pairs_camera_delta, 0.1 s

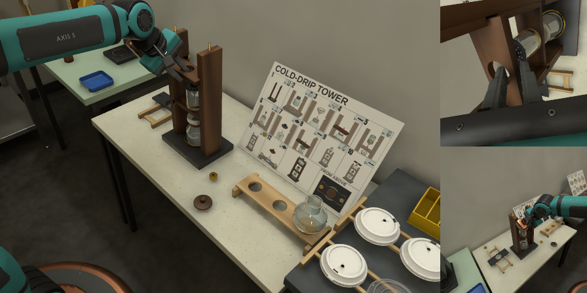R -109 -205 994, 42 36 83, -61 79 -4, 19. Base. Camera 804, 0 -75 -67

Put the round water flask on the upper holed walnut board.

position x=+3 y=-3 z=+2 rotation rx=+4.0 ry=+2.7 rz=-3.0 | base forward=+0 left=+0 turn_left=+0.0
